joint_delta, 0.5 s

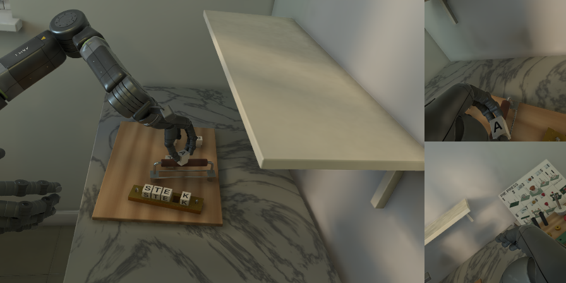R joints 121 61 -46 143 -101 90 -36, 371 -137 349, 52 78 -35, 83 -56 -1, 96, tips 15 -12 123, 21 106 124, 4 106 125, -13 107 122, -28 104 102. L joints 135 40 -117 105 70 -82 116, 587 227 128, 25 -11 -96, -67 -74 -9, 24, tips 15 -27 124, 24 -66 125, 7 -67 125, -10 -42 56, -22 -41 51. Torso joints 176. Base. Camera 578 -512 691, 9 82 -57, 99 -2 13

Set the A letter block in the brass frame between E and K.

L461360525415578349729485t503481494i499510497m499509497r500500500l501500501 B500500500
